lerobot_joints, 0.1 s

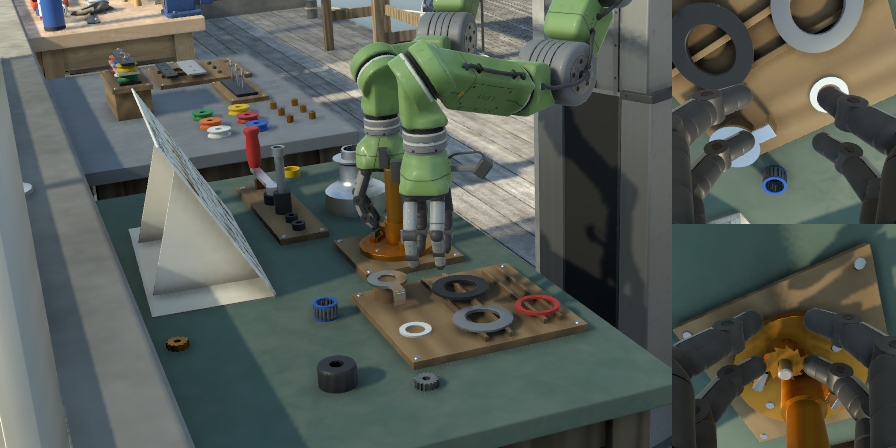R joints -26 -17 48 67 138 121 26, 422 -32 48, 0 0 -100, -75 66 0, 26, tips 18 -21 147, 18 21 146, -18 21 147, -18 -21 147. L joints 6 32 -4 79 128 137 -18, 581 252 110, 0 0 -100, 77 64 0, 42, tips 18 29 147, 18 -29 147, -18 -29 147, -18 29 147. Torso joints 814. Base. Camera 1539 1338 686, -56 -76 -34, -79 61 -7
{"right_j1.pos": -25.9, "right_j2.pos": -16.6, "right_j3.pos": 47.9, "right_j4.pos": 66.8, "right_j5.pos": 138.5, "right_j6.pos": 121.0, "right_j7.pos": 25.7, "right_grip.pos": 21, "right_thumb_x.pos": 18.4, "right_thumb_y.pos": -20.9, "right_thumb_z.pos": 146.5, "right_index_x.pos": 18.4, "right_index_y.pos": 21.1, "right_index_z.pos": 146.4, "right_middle_x.pos": -18.4, "right_middle_y.pos": 21.5, "right_middle_z.pos": 146.6, "right_ring_x.pos": -18.4, "right_ring_y.pos": -21.2, "right_ring_z.pos": 147.0, "left_j1.pos": 6.3, "left_j2.pos": 32.0, "left_j3.pos": -3.9, "left_j4.pos": 79.4, "left_j5.pos": 128.2, "left_j6.pos": 137.2, "left_j7.pos": -18.4, "left_grip.pos": 34, "left_thumb_x.pos": 18.4, "left_thumb_y.pos": 29.3, "left_thumb_z.pos": 146.6, "left_index_x.pos": 18.4, "left_index_y.pos": -29.1, "left_index_z.pos": 146.5, "left_middle_x.pos": -18.4, "left_middle_y.pos": -29.1, "left_middle_z.pos": 146.5, "left_ring_x.pos": -18.4, "left_ring_y.pos": 29.4, "left_ring_z.pos": 146.5, "t1.pos": 813.8, "forward.pos": 0.0, "left.pos": 0.0, "turn_left.pos": 0.0}

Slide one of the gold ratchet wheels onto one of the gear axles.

{"right_j1.pos": -25.9, "right_j2.pos": -16.7, "right_j3.pos": 47.9, "right_j4.pos": 66.9, "right_j5.pos": 138.5, "right_j6.pos": 121.1, "right_j7.pos": 25.7, "right_grip.pos": 32, "right_thumb_x.pos": 18.4, "right_thumb_y.pos": -28.9, "right_thumb_z.pos": 146.5, "right_index_x.pos": 18.4, "right_index_y.pos": 28.0, "right_index_z.pos": 146.4, "right_middle_x.pos": -18.4, "right_middle_y.pos": 19.5, "right_middle_z.pos": 143.6, "right_ring_x.pos": -18.4, "right_ring_y.pos": -18.2, "right_ring_z.pos": 143.0, "left_j1.pos": 6.3, "left_j2.pos": 32.0, "left_j3.pos": -3.9, "left_j4.pos": 79.4, "left_j5.pos": 128.2, "left_j6.pos": 137.2, "left_j7.pos": -18.4, "left_grip.pos": 34, "left_thumb_x.pos": 18.4, "left_thumb_y.pos": 29.2, "left_thumb_z.pos": 146.8, "left_index_x.pos": 18.4, "left_index_y.pos": -29.5, "left_index_z.pos": 146.6, "left_middle_x.pos": -18.4, "left_middle_y.pos": -29.5, "left_middle_z.pos": 146.6, "left_ring_x.pos": -18.4, "left_ring_y.pos": 29.7, "left_ring_z.pos": 146.6, "t1.pos": 813.8, "forward.pos": 0.1, "left.pos": 0.0, "turn_left.pos": 0.0}
